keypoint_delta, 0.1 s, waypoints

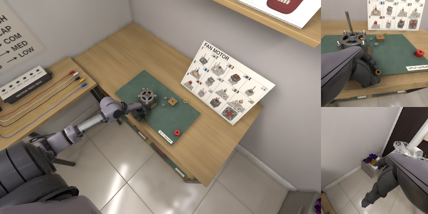R 430 587 -134, 12 94 32, 94 0 -35, 96, tips 15 -12 123, 26 105 124, 5 106 125, -16 106 122, -40 102 103. L -100 805 337, 42 81 -40, -54 -13 -83, 9, tips 15 -29 124, 22 -63 126, 5 -44 74, -11 -40 66, -27 -38 60. Base. Head 43 63. Camera 833, 0 89 45, 100 0 0

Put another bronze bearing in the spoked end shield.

R501499500498500500498501500 L499499500505501507496499494t500495500i500508500m500499500r500500500l500500500 B501500500 E499500
